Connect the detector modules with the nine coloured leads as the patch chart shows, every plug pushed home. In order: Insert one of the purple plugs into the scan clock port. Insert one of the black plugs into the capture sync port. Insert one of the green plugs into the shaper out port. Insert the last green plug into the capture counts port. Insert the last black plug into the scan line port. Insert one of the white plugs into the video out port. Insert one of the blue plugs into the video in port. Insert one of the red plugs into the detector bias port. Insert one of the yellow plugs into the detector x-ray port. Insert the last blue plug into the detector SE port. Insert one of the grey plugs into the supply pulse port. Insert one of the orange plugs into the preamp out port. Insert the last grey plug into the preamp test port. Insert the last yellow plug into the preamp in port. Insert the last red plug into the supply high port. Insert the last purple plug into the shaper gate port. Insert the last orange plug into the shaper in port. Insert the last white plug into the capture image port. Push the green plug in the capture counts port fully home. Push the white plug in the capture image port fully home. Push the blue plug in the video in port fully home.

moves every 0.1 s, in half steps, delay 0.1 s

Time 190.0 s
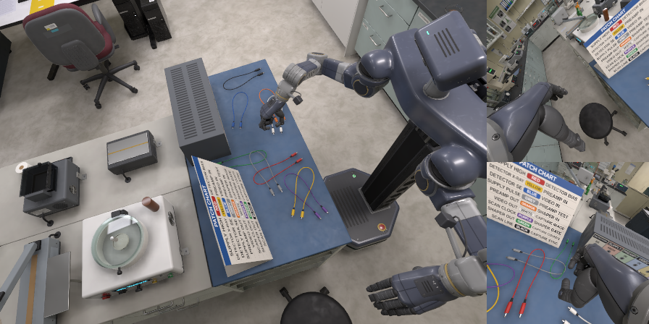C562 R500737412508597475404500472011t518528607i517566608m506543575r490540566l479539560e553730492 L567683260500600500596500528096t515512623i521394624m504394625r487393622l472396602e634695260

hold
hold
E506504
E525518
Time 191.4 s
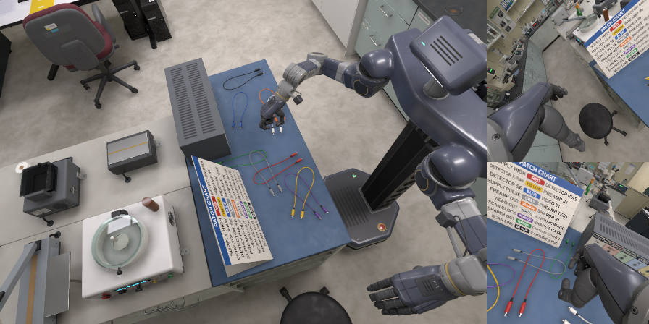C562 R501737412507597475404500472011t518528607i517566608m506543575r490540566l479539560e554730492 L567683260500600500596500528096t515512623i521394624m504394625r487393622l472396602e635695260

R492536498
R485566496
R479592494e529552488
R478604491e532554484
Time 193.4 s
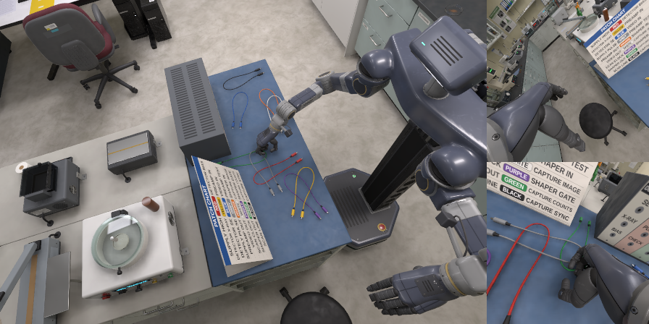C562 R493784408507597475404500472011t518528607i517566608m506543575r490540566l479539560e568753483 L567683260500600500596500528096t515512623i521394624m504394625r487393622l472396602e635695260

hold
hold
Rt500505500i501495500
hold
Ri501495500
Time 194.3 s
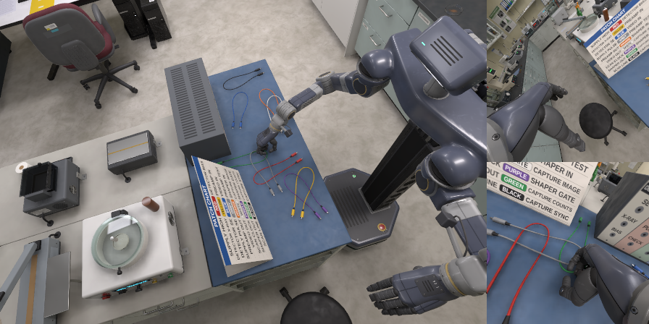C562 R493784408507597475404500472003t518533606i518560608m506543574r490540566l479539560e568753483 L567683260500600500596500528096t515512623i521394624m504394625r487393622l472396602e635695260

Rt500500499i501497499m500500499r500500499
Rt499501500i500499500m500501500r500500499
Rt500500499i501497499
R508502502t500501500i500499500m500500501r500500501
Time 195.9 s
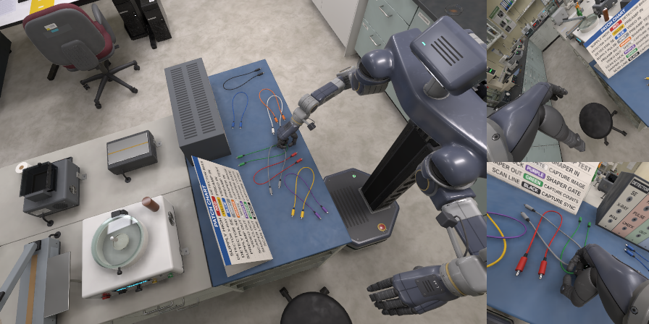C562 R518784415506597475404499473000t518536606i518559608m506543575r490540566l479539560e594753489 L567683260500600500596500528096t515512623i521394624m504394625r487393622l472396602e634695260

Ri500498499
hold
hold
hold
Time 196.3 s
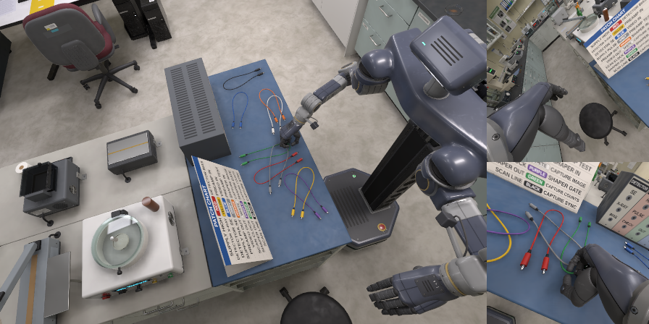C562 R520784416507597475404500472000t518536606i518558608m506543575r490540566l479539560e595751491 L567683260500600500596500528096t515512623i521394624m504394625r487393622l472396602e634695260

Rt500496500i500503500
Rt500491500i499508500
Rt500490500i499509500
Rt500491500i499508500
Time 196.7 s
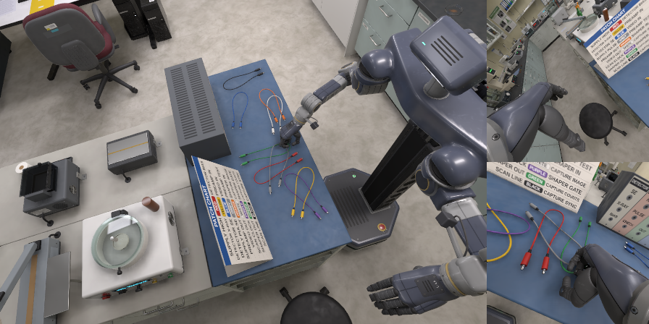C562 R520784416507597475404500472007t518530606i518562607m506543575r490540566l479539560e595751491 L567683260500600500596500528096t515512623i521394624m504394625r487393622l472396602e634695260

R501500502i499506500
R501492502t499499500e493492508
R501480502i499502501e483482516
R502462499t500503500i500498501e470472523
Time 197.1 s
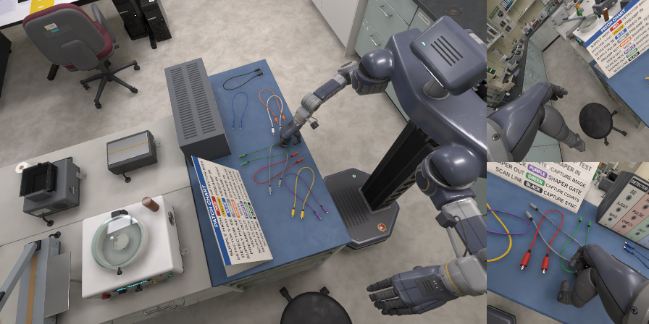C562 R520783416507597475404500473017t517525606i517569607m506543575r490540566l479539560e595750492 L567683260500600500596500528096t515512623i521394624m504394625r487393622l472396602e634695260

R505448491t500503500i500497500e462476516
R511450468500496500500i500497500e452494501
R521462442500492500500i500498500e436510485
R529476415500488500500e424532461
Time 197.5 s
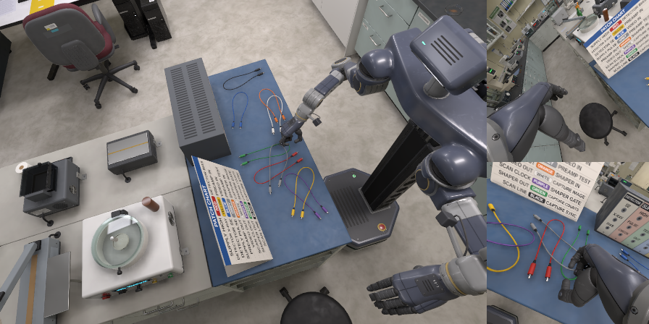C562 R522773411508597475404500471012t517528606i517567608m506543575r490540566l479539560e587746495 L567683260500600500596500528096t515512623i521394624m504394625r487393622l472396602e634695260

R537488394500484500500e415546436
R540494383500480500500e406542421
R542496379499480502500e403532411
R544498377499480502500e406522402
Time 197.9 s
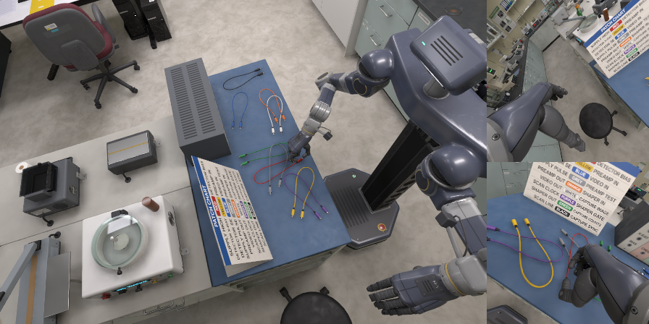C562 R529770387511597477409500458012t517528606i517566608m506543575r490540566l479539560e568754482 L567683260500600500596500528096t515512623i521394624m504394625r487393622l472396602e634695260

R544498377498480499500e412512393
R544498377498480499500e422502390
R543498379499480502500e431492386
R541498387499482502500e446486393
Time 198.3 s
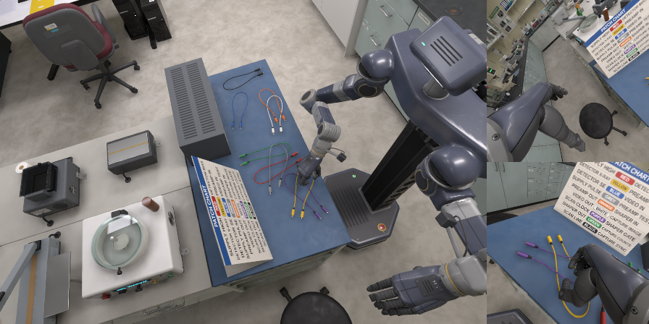C562 R539770360514597479416501446012t517528606i517566608m506543575r490540566l479539560e548756459 L567683260500600500596500528096t515512623i521394624m504394625r487393622l472396602e634695260

R536498398498486499500e460484401
R528498425498490499500e475486428
R518496453e488490455
R508496479e495496480
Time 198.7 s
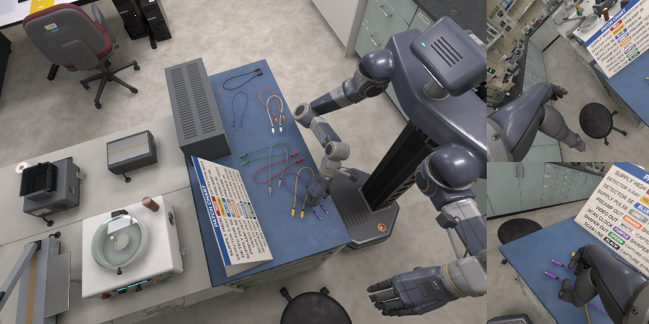C562 R546770340516597481422501438012t517528606i517566608m506543575r490540566l479539560e539753438 L567683259500600500596500528096t515512623i521394624m504394625r487393622l472396602e635695260

R503498497e497500495
hold
hold
R506516500
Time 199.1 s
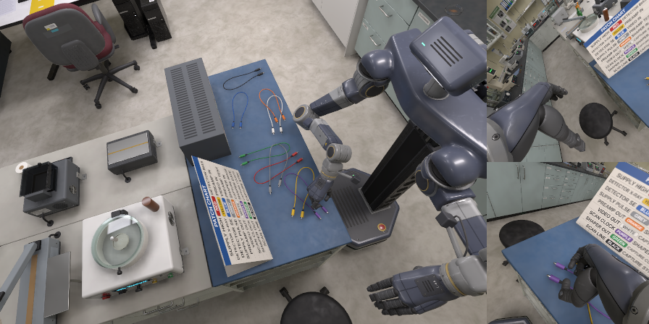C562 R546770339516597480422500438012t517528606i517566608m506543575r490540566l479539560e538752435 L567683260500600500596500528096t515512623i521394624m504394625r487393622l472396602e634695260

R511532499498504501500
R513542500
R513546498500504500500
R509542496e515512504
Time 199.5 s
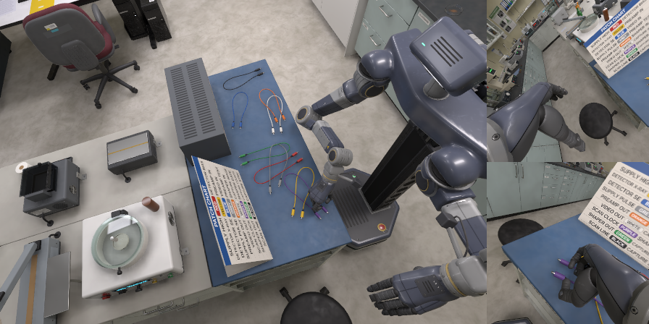C562 R548777338515597479420500440012t517528606i517566608m506543575r490540566l479539560e542756436 L567683260500600500596500528096t515512623i521394624m504394625r487393622l472396602e634695260

R507532496e509508505
R502522499e507506504
R500514500e503504503
Re501502502
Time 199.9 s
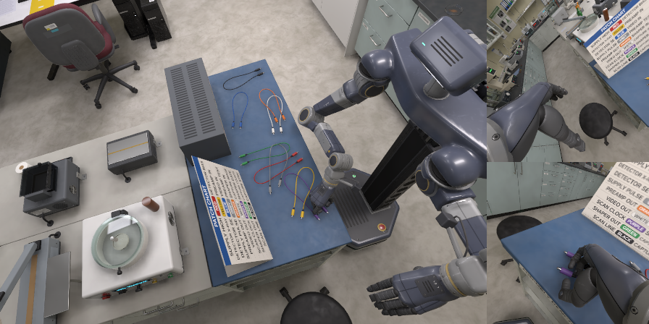C562 R549784337515597479420500440012t517528606i517566608m506543575r490540566l479539560e544758437 L567683260500600500596500528096t515512623i521394624m504394625r487393622l472396602e635695260

Ri500499500
Rt500502500i500497499m500500498r500500499l500500499
R501502502t501505499i501494498m500500497r500500497l501501498
Rt501511496i502489495m500500497l501500497
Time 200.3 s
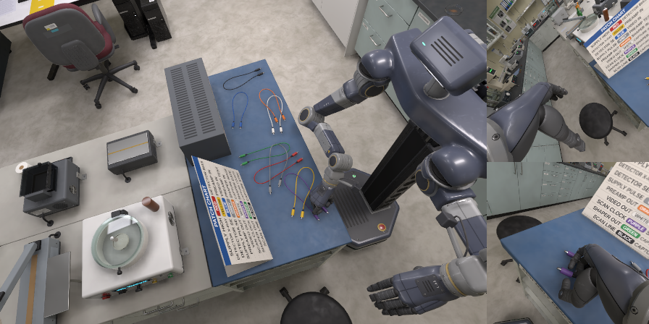C562 R549784337515597479420500440010t517529606i518564607m506543573r490540566l478539559e545758437 L567683260500600500596500528096t515512623i521394624m504394625r487393622l472396602e634695260

Rt502517493i503484492m500500497r500500497l501501497
Rt502515493i503487493m500500497r500500497
Rt501509497i502491497m500500497r500500497l501500498
Rt500504499i500495498m500500497r500500497l500500498
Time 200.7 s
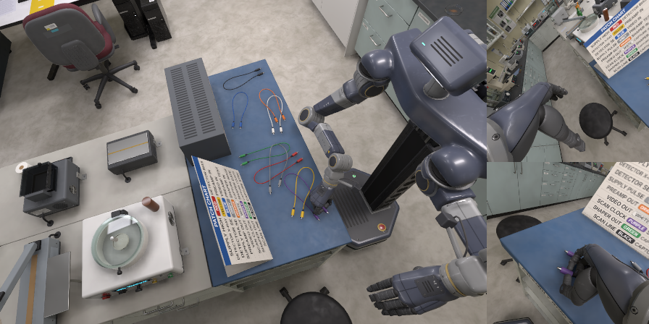C562 R549784337515597479420500440000t519536604i521558605m506543569r490540562l479540556e545759437 L567683260500600500596500528096t515512623i521394624m504394625r487393622l472396602e634695260

Rt500503499i498496499m500500497r500500497l500500498
Rt500504498i499495498m500500497l500500498
Rt501504498m500500497r500501497l500501498
Rt501504499r500501498
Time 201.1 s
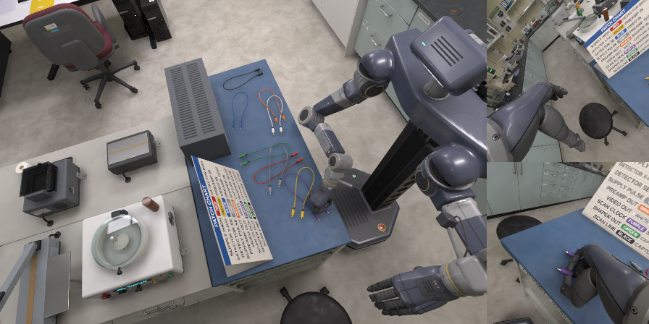C562 R549784337515597479420500440000t518536605i519558606m506543566r490540559l479540553e545758437 L567683260500600500596500528096t515512623i521394624m504394625r487393622l472396602e635695260

Rt500501499i500498499m500500501r500500501l500500501
Rt500499500i501501500m500500502
Rt500498500i500502500
Rt500496501i500503500
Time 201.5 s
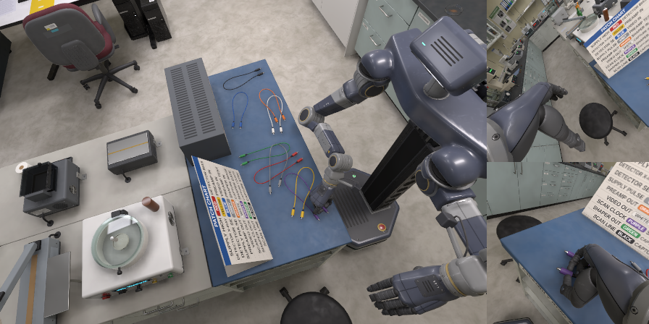C562 R549784337515597479420500440001t518535604i519559606m506543566r490540559l479540554e545758437 L567683260500600500596500528096t515512623i521394624m504394625r487393622l472396602e634695260

Rt500495501i500504500
Rt499493501i499507501m500500504r500500502l500500502
Rt499492502m500500506r500499503l500500503
Rt499493502m500500506r500500502l500500503
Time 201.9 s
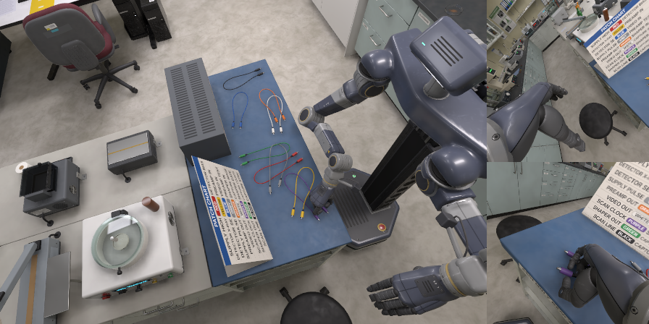C562 R549784337515597479420500440010t518529605i519565607m506543568r490540561l478540555e545758437 L567683260500600500596500528096t515512623i521394624m504394625r487393622l472396602e634695260

Rt499494502i499502501m500500504r500500502l500500503
R501498502t499500502i499499501r500501504l501499503
R501488504t500503500i500497499
R498474508t500509497i501492496m500500498r499501500l501500499
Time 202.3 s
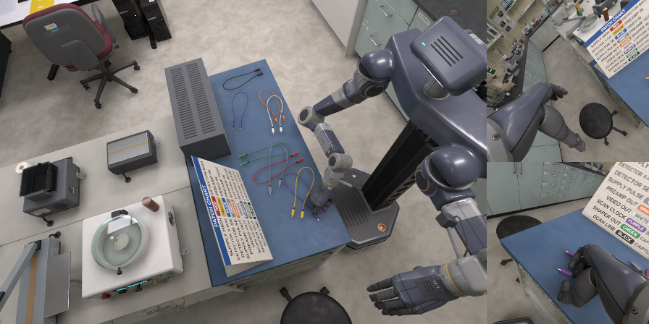C562 R549783337515597480420500440014t517525607i517567608m506543574r491540564l479539559e545758437 L567683260500600500596500528096t515512623i521394624m504394625r487393622l472396602e635695260

R494454513t501515494i502487494m500500497r500500497l500500497e482484499
R491442516t501511496i502491497m500500497r500500497l501500497e476478495
R492448512t500495503i499506504m500500502r500500502l500500502e479480494
R495464509m500500502r500500502l500500502e485486494
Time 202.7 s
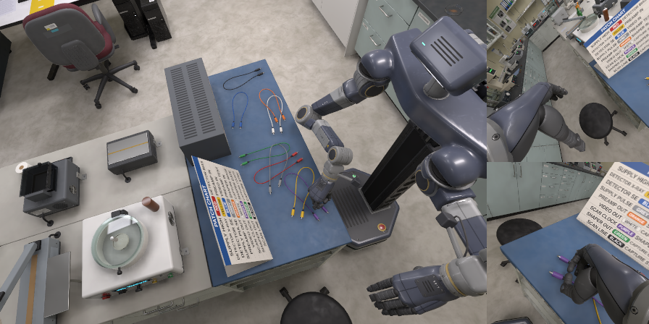C562 R547773339515597479420500440000t518539602i520555603m506543571r490540563l479539556e541755437 L567683260500600500596500528096t515512623i521394624m504394625r487393622l472396602e635695260

R498482506m500500502e492494498
Rm500501502r500500501l500500501e498498499
R501498502
hold
R502502501
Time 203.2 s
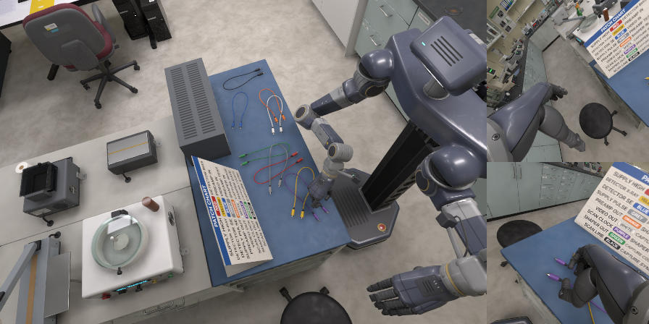C562 R547770340515597479420500440011t517529607i518565608m506544574r490540565l479539559e539753436 L567683260500600500596500528096t515512623i521394624m504394625r487393622l472396602e635695260

R505516497498498499500
R507534492
R509544490500496500500
R509546490e511512505
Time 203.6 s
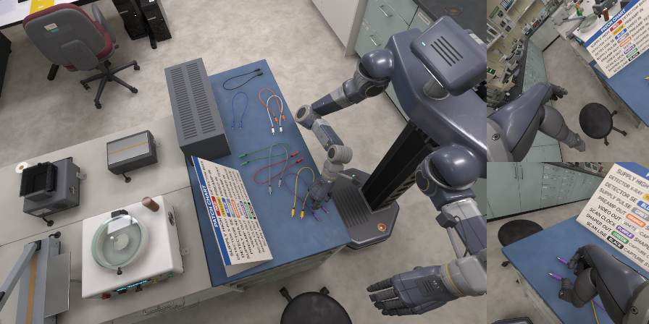C562 R547774339516596479420500440011t517529607i518565608m506544574r490540566l479539559e541755436 L567683260500600500596500528096t515512623i521394624m504394625r487393622l472396602e635695260

R506540493
R506532495
R504520499
R503512503
